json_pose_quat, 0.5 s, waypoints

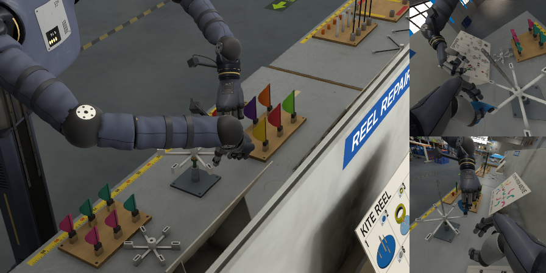R 574 -45 209, -40 15 -90, 34 94 0, 33, tips 15 23 124, 24 70 125, 6 70 125, -10 40 66, -21 39 59. L 533 117 188, 6 -5 -100, -23 97 -6, 17, tips 15 -31 124, 24 -64 126, 6 -63 125, -10 -40 60, -22 -41 54. Base. Camera 983 -1290 1139, -29 78 -55, 95 31 -5
{"right": {"position": [0.574, -0.045, 0.209], "rotation": [0.216, -0.168, -0.961, -0.038], "gripper": 0.033, "thumb": [0.015, 0.023, 0.124], "index": [0.024, 0.070, 0.125], "middle": [0.006, 0.070, 0.125], "ring": [-0.010, 0.040, 0.066], "little": [-0.021, 0.039, 0.059]}, "left": {"position": [0.533, 0.117, 0.188], "rotation": [0.029, -0.115, 0.993, -0.028], "gripper": 0.017, "thumb": [0.015, -0.031, 0.124], "index": [0.024, -0.064, 0.126], "middle": [0.006, -0.063, 0.125], "ring": [-0.010, -0.040, 0.060], "little": [-0.022, -0.041, 0.054]}, "base": [0.000, 0.000, 0.000]}

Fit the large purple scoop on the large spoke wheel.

{"right": {"thumb": [0.015, 0.022, 0.124], "index": [0.024, 0.071, 0.125], "middle": [0.006, 0.071, 0.125], "ring": [-0.010, 0.041, 0.065]}, "left": {"position": [0.531, 0.118, 0.205], "gripper": 0.013, "thumb": [0.015, -0.035, 0.123], "index": [0.023, -0.060, 0.125], "middle": [0.006, -0.061, 0.125], "ring": [-0.010, -0.040, 0.065], "little": [-0.021, -0.039, 0.059]}}
